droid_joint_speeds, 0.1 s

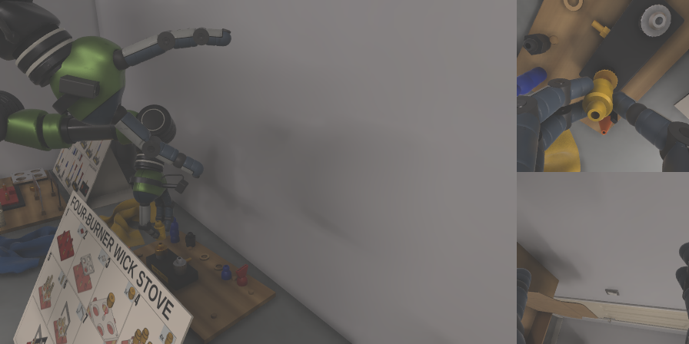R joints 5 13 127 0 -104 0, 651 -272 471, 97 -8 -24, 24 -2 97, 126, tips 0 -75 146, 12 74 147, -12 74 147. L joints -8 17 75 35 -101 75, 554 105 110, 6 6 -100, -43 -90 -8, 14, tips 0 14 143, 12 -16 146, -12 -16 146. Torso joints 826. Base. Camera 632 -699 562, 17 91 -37, 98 -19 0

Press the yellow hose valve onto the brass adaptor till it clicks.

[0.00, 0.00, 0.00, 0.00, 0.00, 0.00, 0.00, 0.000, 0.000, 0.000, 0.000, 0.000, 0.000, 0.000, 0.000, 0.000, 0.00, 0.00, 0.00, 0.00, 0.00, 0.00, 1.00, 0.000, 0.000, 0.000, 0.000, 0.000, 0.000, 0.000, 0.000, 0.000, 0.000, 0.000, 0.000, 0.00]
